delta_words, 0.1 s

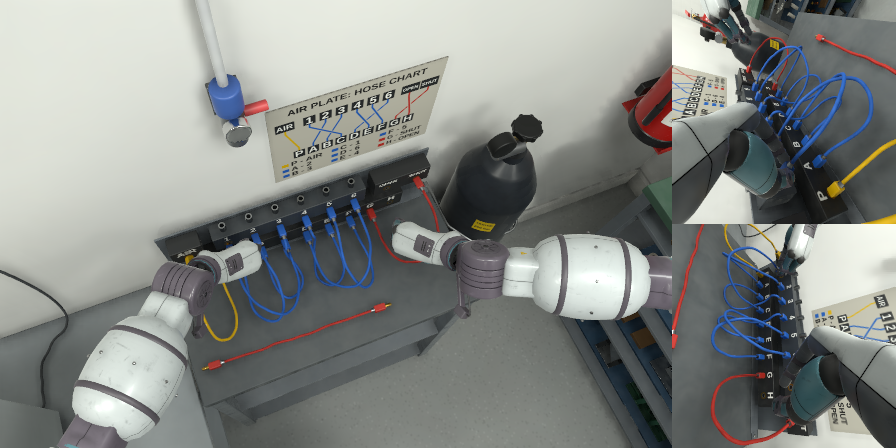R 195 1101 460, 14 81 57, -95 -4 30, 7, tips 21 38 153, 24 77 155, 8 54 93. L -200 1142 425, -30 81 50, -91 -10 -40, 1, tips 22 -44 153, 25 -73 154, 9 -56 78. Base. Camera 2059, 2 92 40, 100 -2 0

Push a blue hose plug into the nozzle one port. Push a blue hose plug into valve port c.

R down 1 away 1 tipaway 0 open 1t500500500i499501500m500500500 L left 5 down 1 away 7 tipaway 0 close 1t505468486i505532485m500500499 B500500500
